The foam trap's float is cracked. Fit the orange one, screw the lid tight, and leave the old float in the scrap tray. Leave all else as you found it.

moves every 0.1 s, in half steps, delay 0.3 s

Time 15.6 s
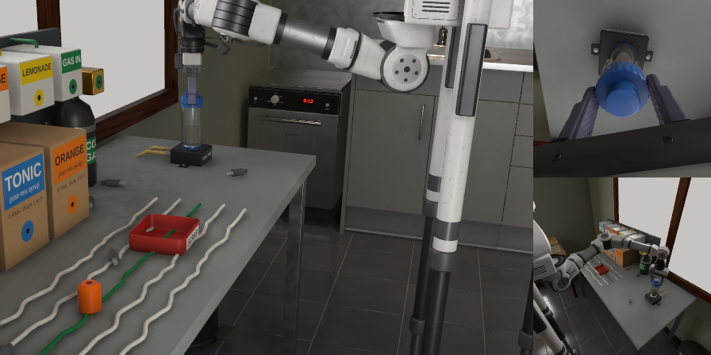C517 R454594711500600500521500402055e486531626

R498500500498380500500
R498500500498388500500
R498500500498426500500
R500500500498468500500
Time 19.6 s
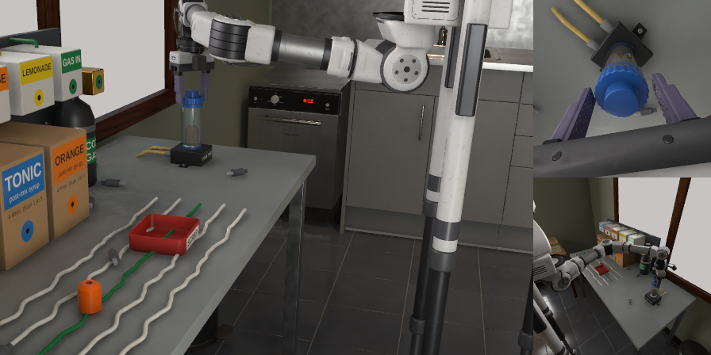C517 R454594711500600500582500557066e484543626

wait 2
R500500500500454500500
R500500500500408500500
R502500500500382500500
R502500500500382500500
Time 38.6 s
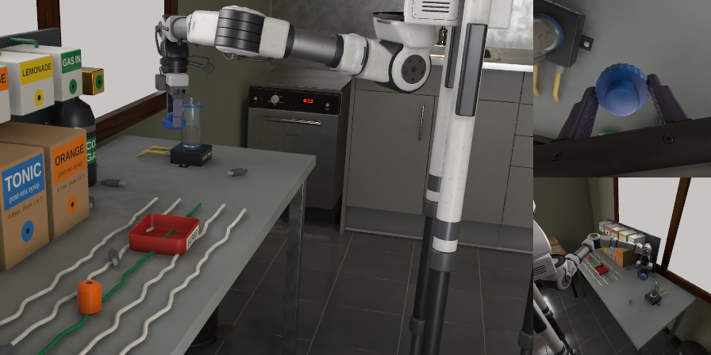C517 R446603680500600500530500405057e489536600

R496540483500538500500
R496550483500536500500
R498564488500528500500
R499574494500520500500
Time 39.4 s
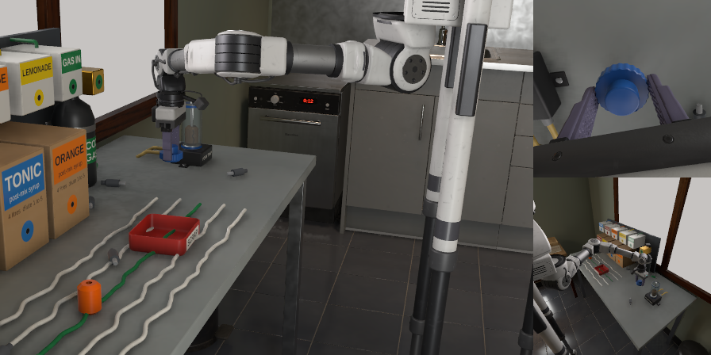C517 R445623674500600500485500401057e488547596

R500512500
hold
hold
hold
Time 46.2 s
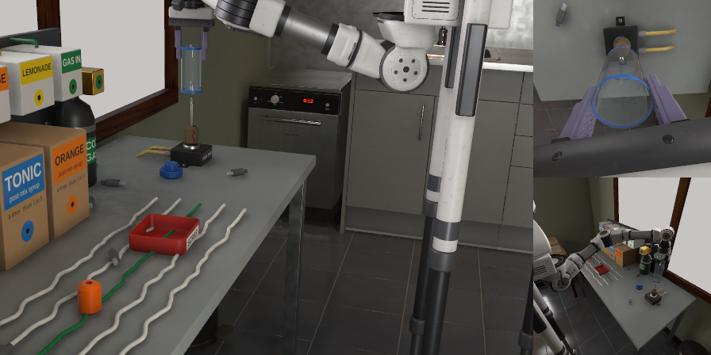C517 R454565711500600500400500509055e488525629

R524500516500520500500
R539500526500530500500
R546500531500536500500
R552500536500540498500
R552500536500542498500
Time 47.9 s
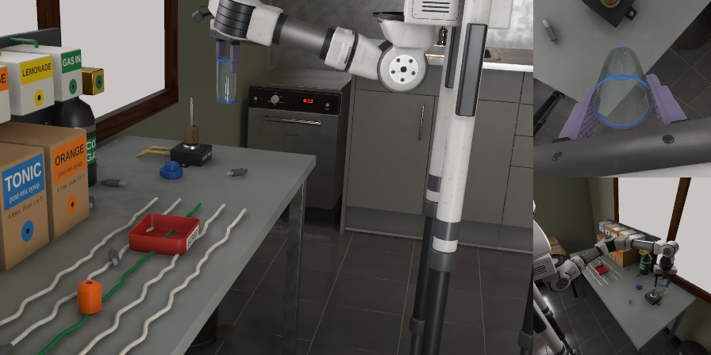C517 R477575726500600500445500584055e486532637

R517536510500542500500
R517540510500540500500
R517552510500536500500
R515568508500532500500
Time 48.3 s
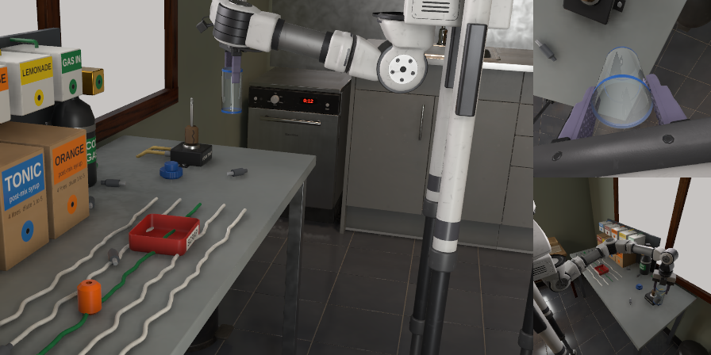C517 R480583728500600500471500596055e485537639

R509578505500522498500e495546505
R504582503e495552503
R502580500500504500500
R502572500
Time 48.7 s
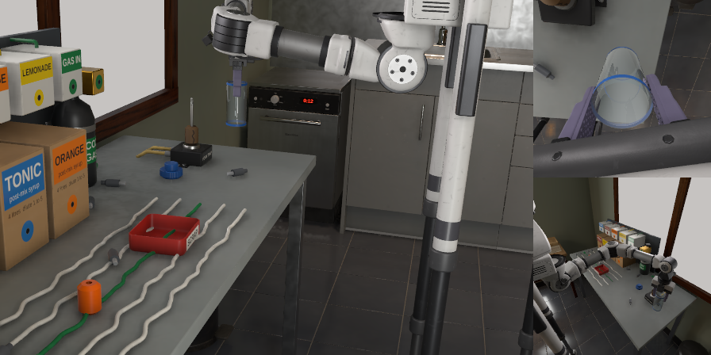C517 R484593730500600500496500600055e485542640

R500550500
R500530500
R500512500
R500504500
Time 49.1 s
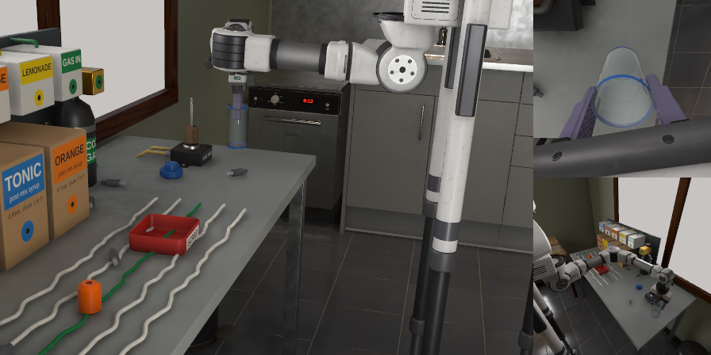C517 R484609731500600500502500600055e484551640

hold
hold
R500500500500500500523
hold
hold
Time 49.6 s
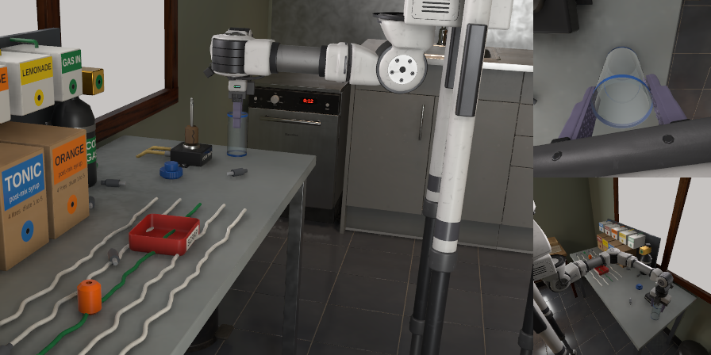C517 R484613731500600500502500600055e484553640

hold
hold
hold
R504488499500500502500
R512470500501500508500
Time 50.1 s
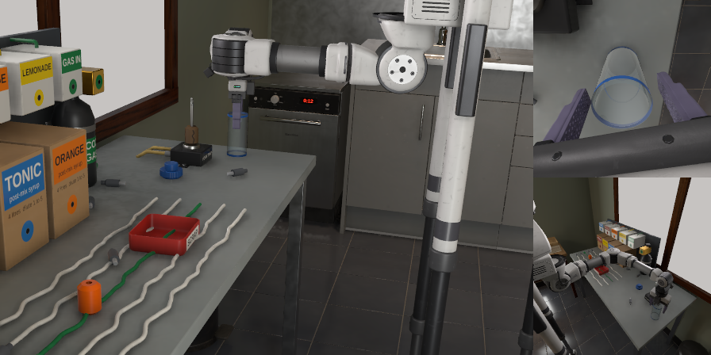C517 R484613731500600500502500600078e484553640

R519442497500502514500
R520418489501506522500
R505410477500512526488
R487420466502518529500
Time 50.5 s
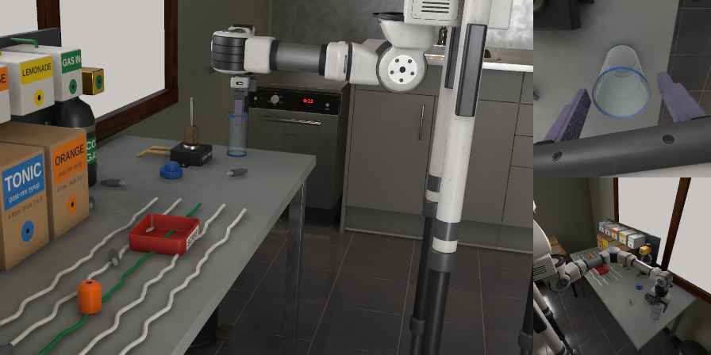C517 R485610731497600500502500600078e484552640

R471440460502522527500
R466458457504524527500
R466474457506526527500
R465488459506526527500
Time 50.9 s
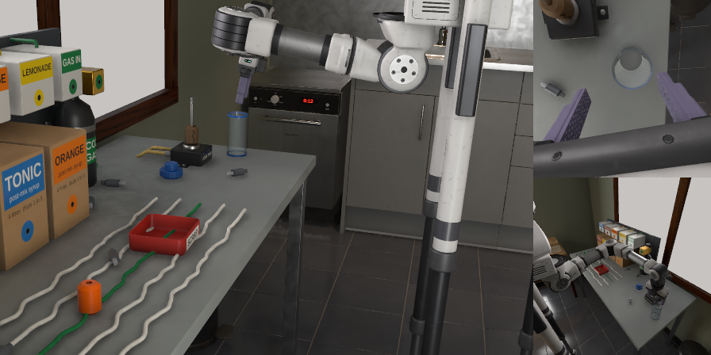C517 R486593726479598503511500599078e485540636

R467500459506524527500
R467510459508524527500
R469522459511524526500e507518420
R469532461513526524500e510530417
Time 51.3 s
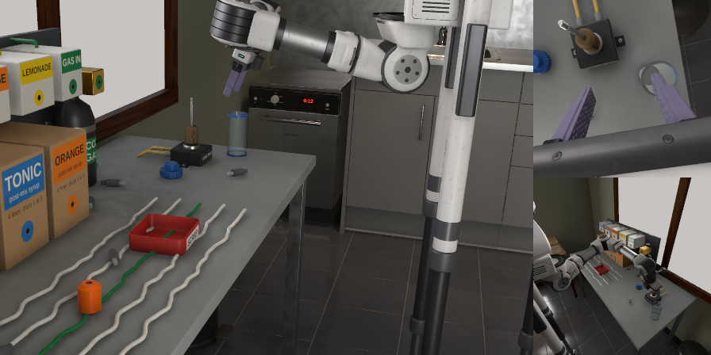C517 R479588717462592511528500596066e485534623

R469544461513526524500e512540413
R471554462513524524500
R475558464513522522500
R482554471512518518500
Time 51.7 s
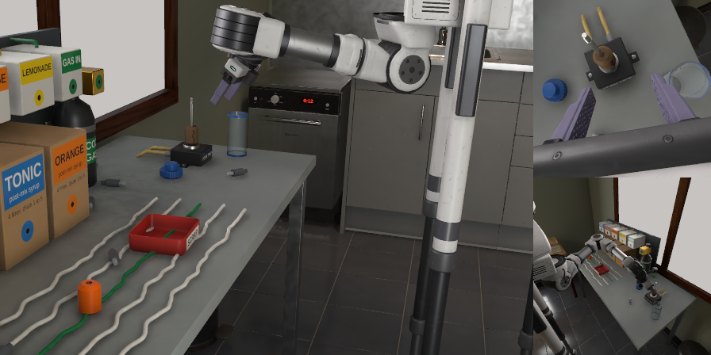C517 R472593709449582526545500590066e487537608

R488538482509512511500
R495520491
R498506498502502502500
hold
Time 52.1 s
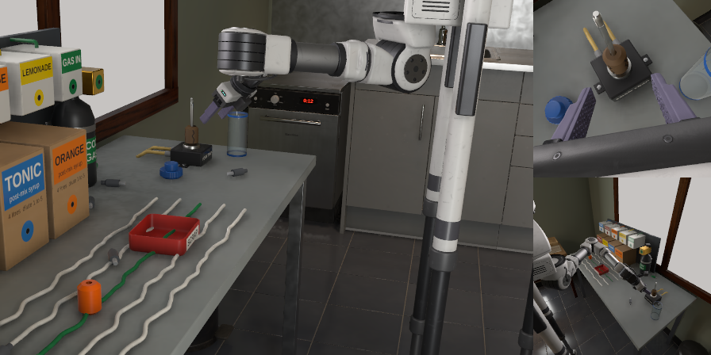C517 R467604703443572539557500582066e490545592

hold
R487512508500500500496
R471528518
R458542526
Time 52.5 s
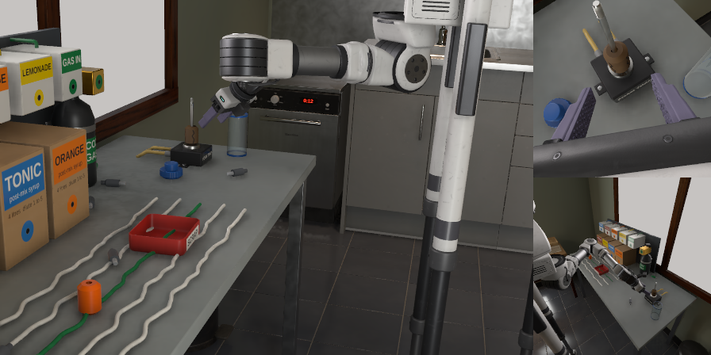C517 R467606702442571541558500581066e491548589

R452544528
R453538530
R458532526
R464526525
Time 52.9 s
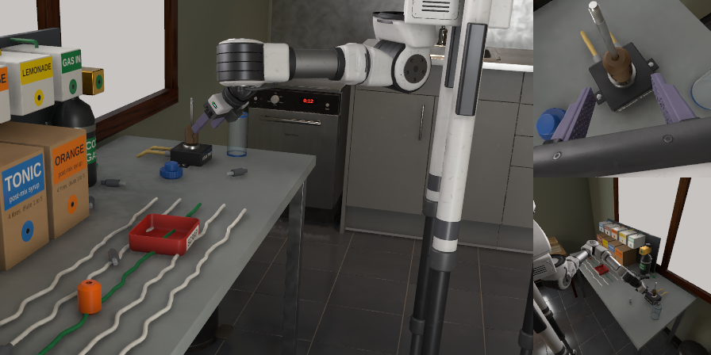C517 R461612706442571541558500581066e490551592

R469520522
R480512513
hold
hold
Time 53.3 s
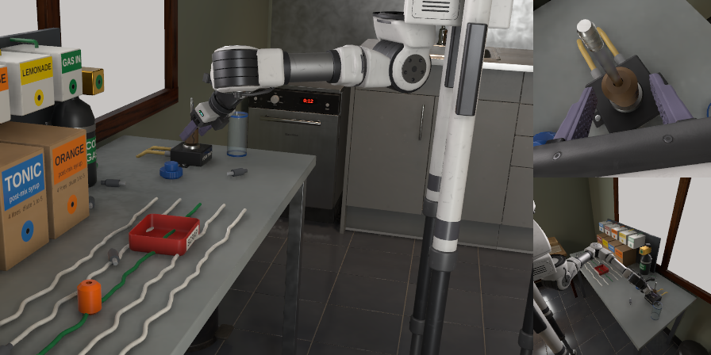C517 R452618711442571541558500581062e488555598

R500500500500500500465
hold
hold
hold
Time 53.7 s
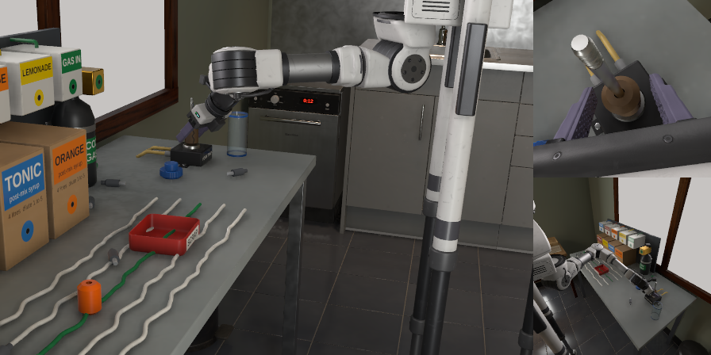C517 R451619712442571541558500581055e487556600

R500496500
R500476500
R500452500
R500432500
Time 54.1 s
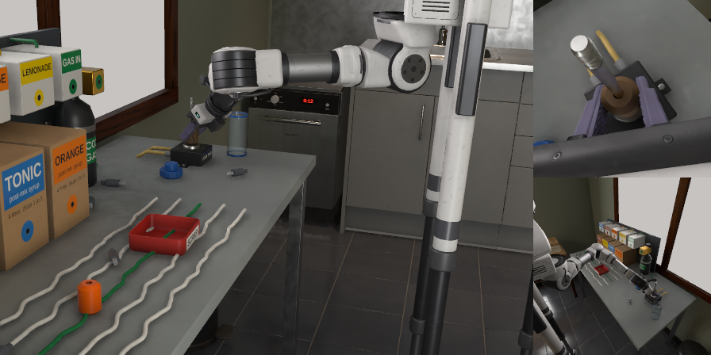C517 R451619712442571541558500581033e487556600

R498422500e505454497
R498418500e505456493
R498420500
R498424500
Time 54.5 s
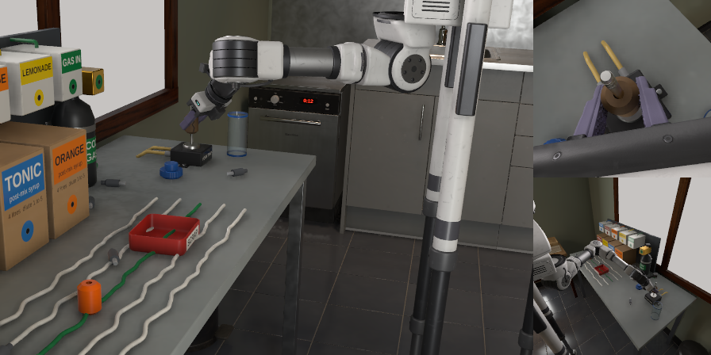C517 R451609712442571541558500581033e487550600

R498440498
R498462500
hold
R500498500
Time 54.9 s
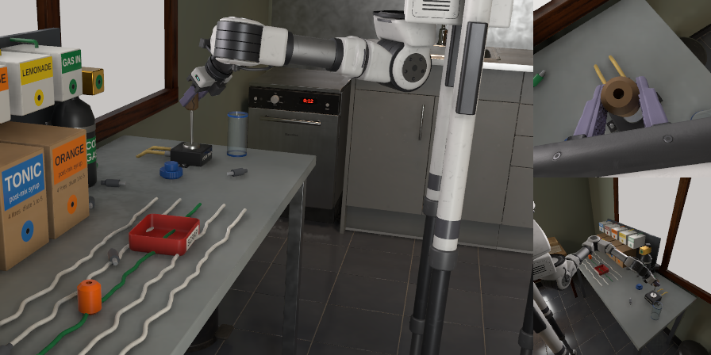C517 R451595712443571541558500581033e488541598

hold
hold
R498476500
R499452496500498500500
R497442475500492500500
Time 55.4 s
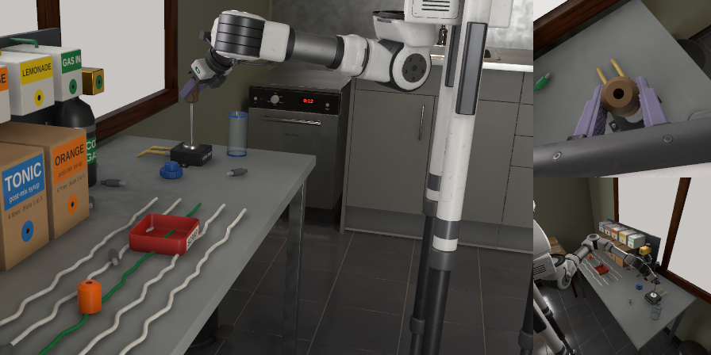C517 R451590712443571541558500581033e489538598

R499458449500484500500
R498486417500476500500
R497512393500468500500
R497526378498464500500e534506430
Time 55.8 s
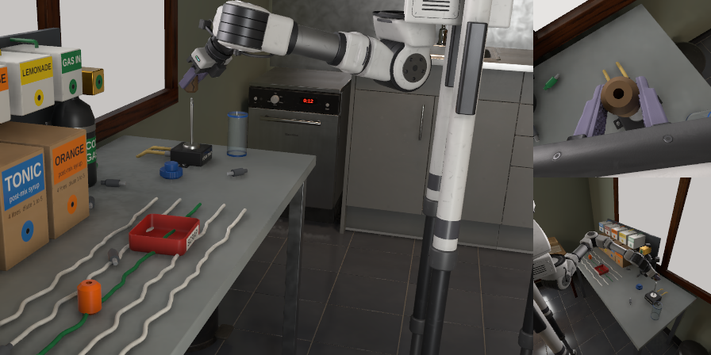C517 R451583711442571540557500582033e490534597

R497528374498462500500
R497528374500462500500
R497528374500462500500
R499530377500464498500
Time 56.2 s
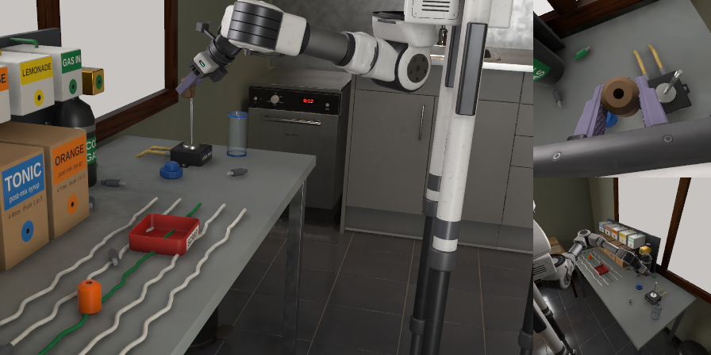C517 R450584688434571526536500593033e496532585

R499528377498464500500
R499528377498462500500e546512444
R501528377498462500500e548518444
R501528377500464500500e554516445
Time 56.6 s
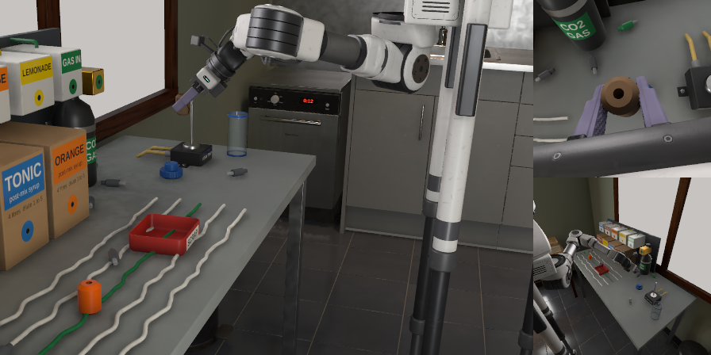C517 R450589663430571509512499599033e505533571

R501528375500464500500
R501528375500462500500
R501528377500462500500
R501528377500462500500
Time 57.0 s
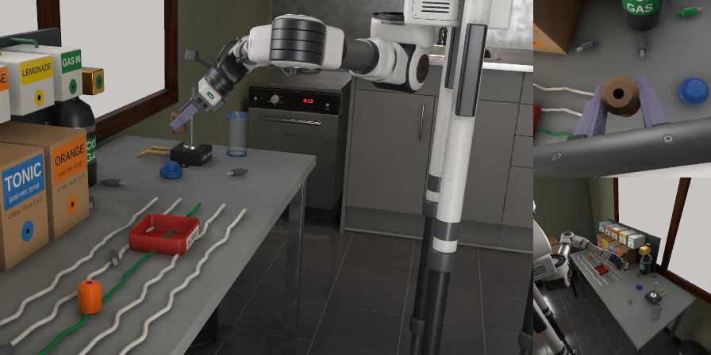C517 R450594641430571493489500599033e515536560

R501528377500464500500e553516465
R501528377498464500500e551518467
R503530377500464498500e548518472
R503528377500462500500e544512478
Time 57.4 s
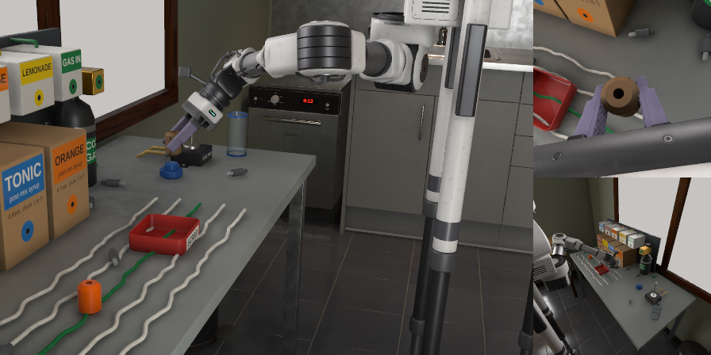C517 R450601613435571473461499592033e526537551

R505528378500462500500e544514478
R505534379498464500500e537518481
R504540387500466500500e531526484
R503552420500476500500
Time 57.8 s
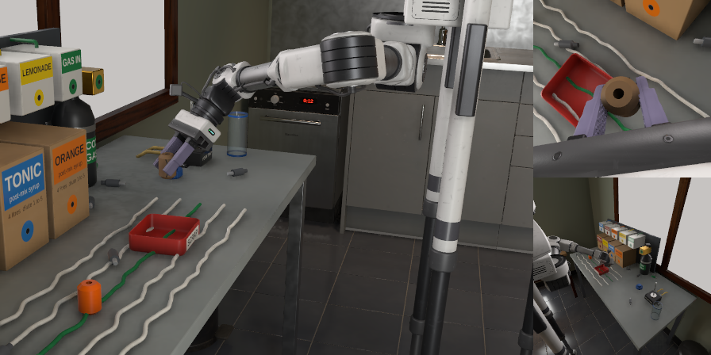C517 R450606592442571459442500581033e536541545

R502556454500486500500
R500538484
R501514496
hold
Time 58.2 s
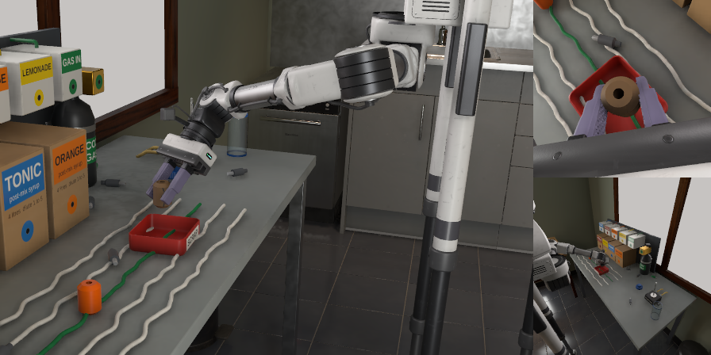C517 R451615569454571447425500566033e543545542

hold
hold
R504514486
R510528475
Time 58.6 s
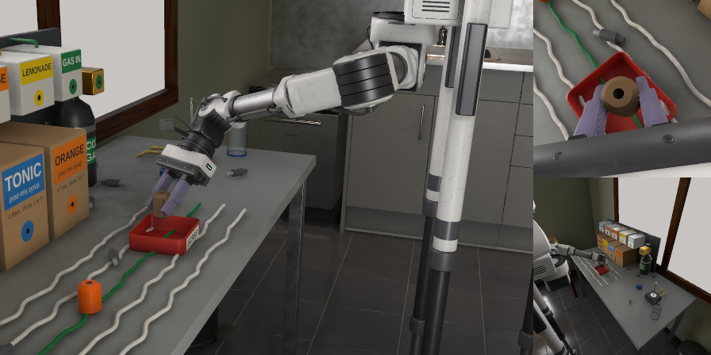C517 R451618567454571446424500565033e542548542

R509546477
R505552493
R500546500
R500530500
R500512500
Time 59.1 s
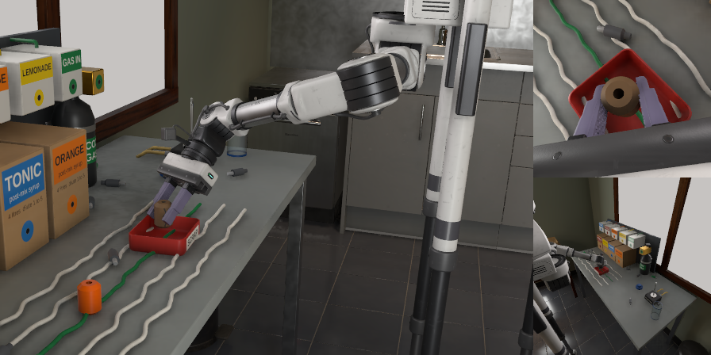C517 R452622564454571446424500565033e545550541

hold
hold
hold
R500504502500500498517
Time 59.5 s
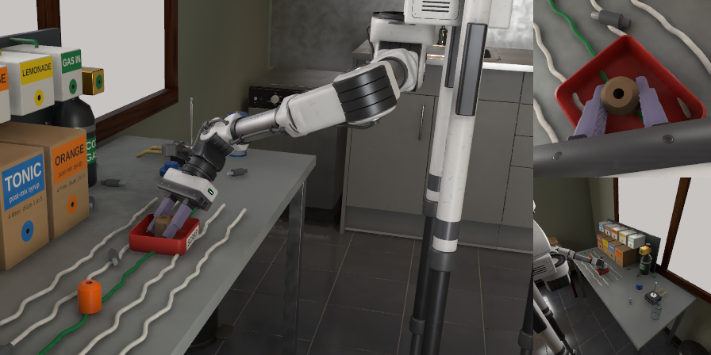C517 R453630564454570446424500565033e543554541

hold
hold
hold
R500500500
hold
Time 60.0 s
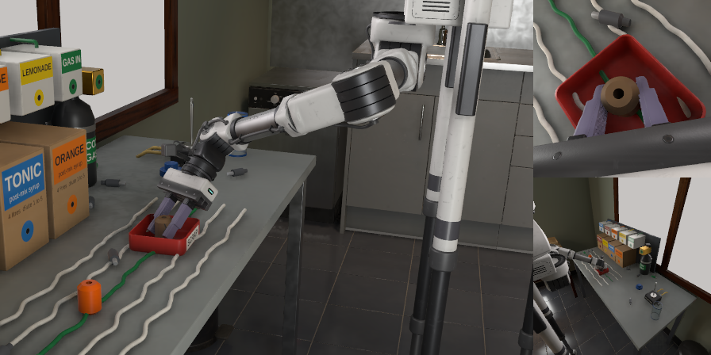C517 R453630564454570446424500565033e543554542

R505486505
R512464514
R520438515e519472495
R520424501e527458494
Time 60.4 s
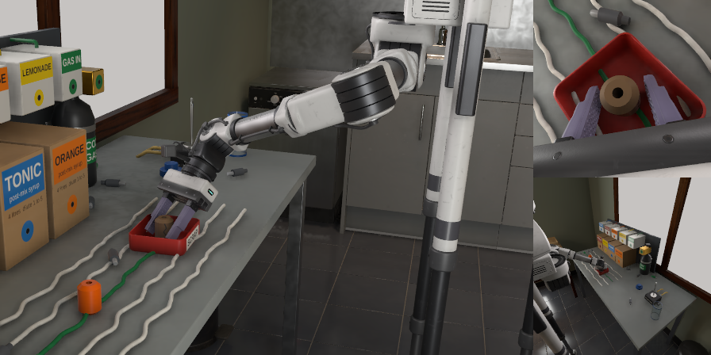C517 R453630564455571446424500565050e543554542

R509436467500498500516e540460489
R489466424
R475496393
R468506380
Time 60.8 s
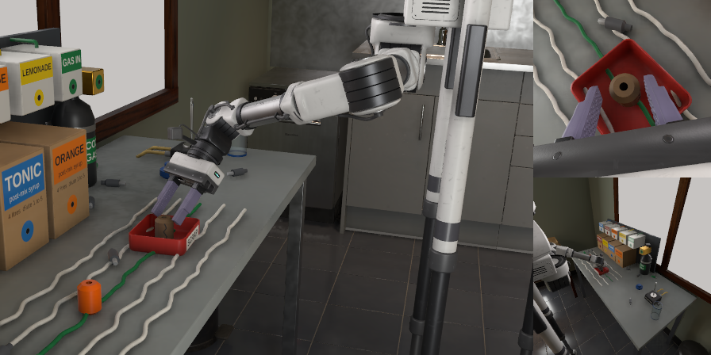C517 R456620566455571446424500565050e546549541

R470506383
R470506383e521508495
R470506383
R470506383
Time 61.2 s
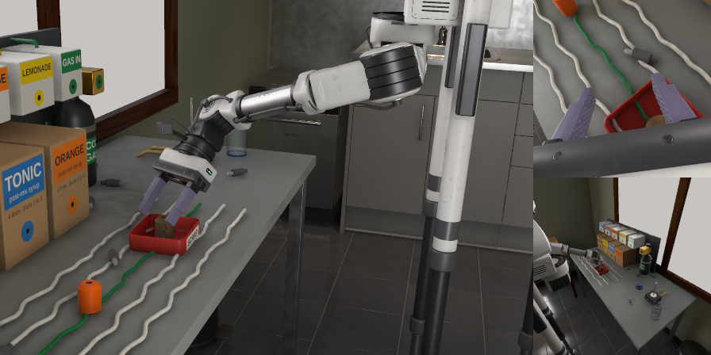C517 R452616548455571446423500564066e554544539

R473504393
R476504412
R482504441
R492502473
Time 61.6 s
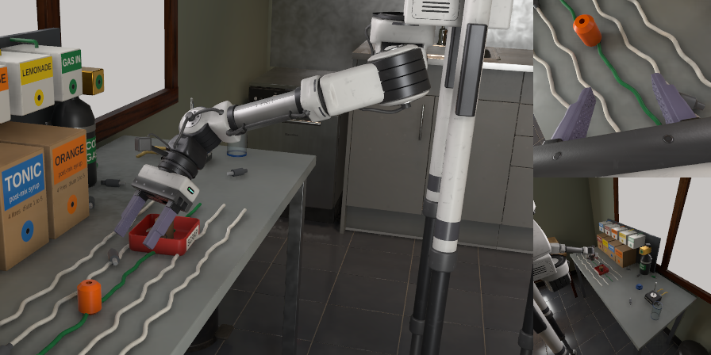C517 R446617524455571446423500564066e556545538

hold
hold
hold
R496514483500500500496
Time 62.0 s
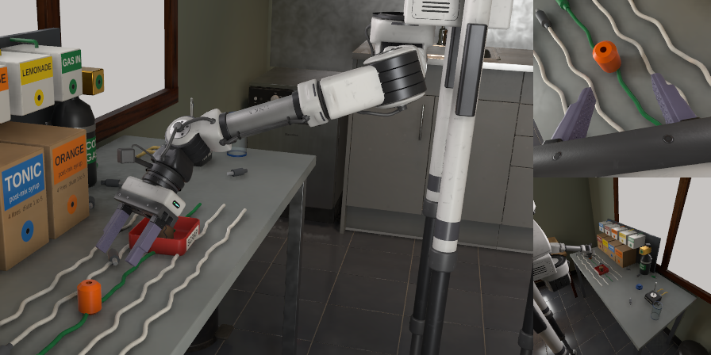C517 R443618511455571446423500564066e555546539

R491526464
R483538447
R476540444
R473538450
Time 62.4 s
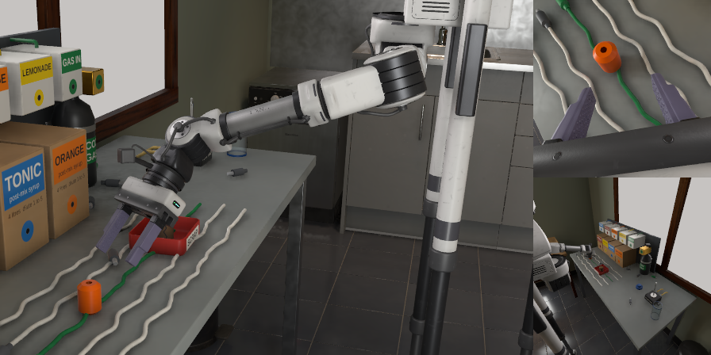C517 R443618511455571446423500564066e555547539

R474532456
R473524464
R474520468
R483512479
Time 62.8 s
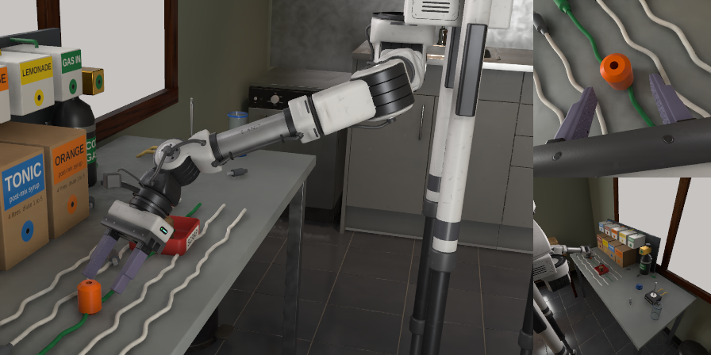C517 R439626500455571446423500564062e549553540

hold
hold
R502500502500500502465
hold
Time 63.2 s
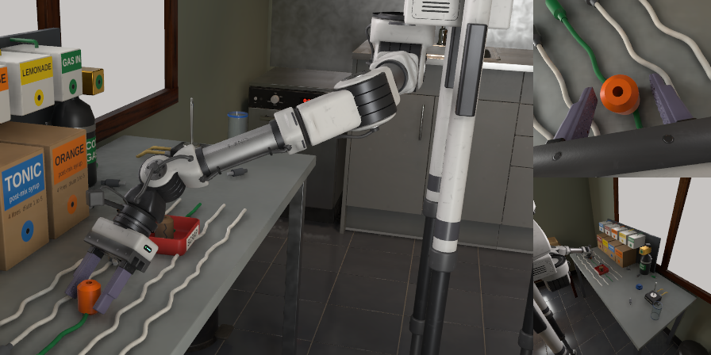C517 R434630494455571446423500564062e544557541

R500500500500500500500
hold
hold
hold
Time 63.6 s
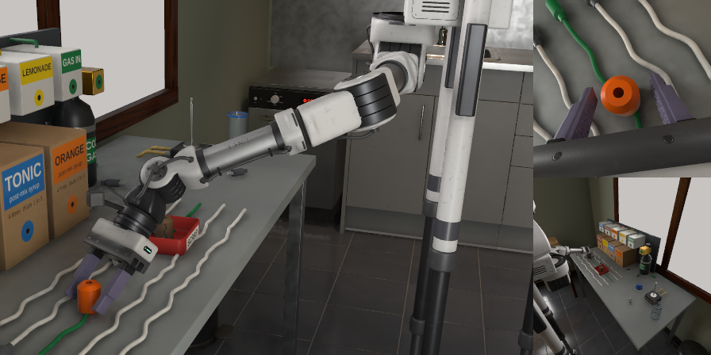C517 R434630494454571446423499564062e544557541

hold
hold
R500496500
R500474502500502500500
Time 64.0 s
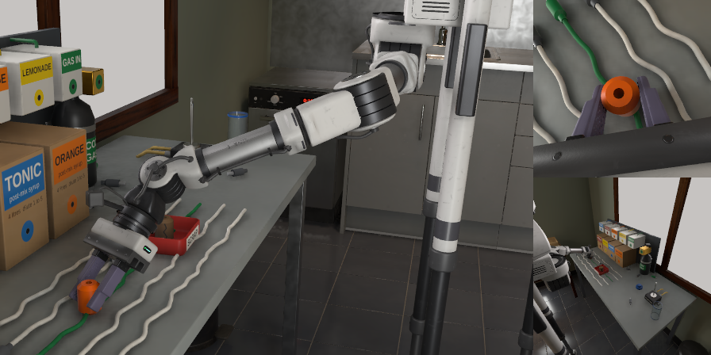C517 R434630493455571446423500564035e544557541

R501446510
R503428539500508500500e527456492
R504430573500514500500
R506448600500520500500
R506464614500522500500
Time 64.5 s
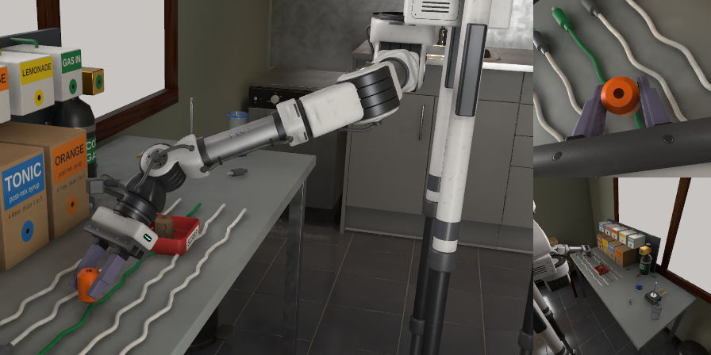C517 R434623495454571446424500565035e545554541

R507478622500524500500
R506478626500524500500
R507478624502524500500
R507478624502526500500e512482500
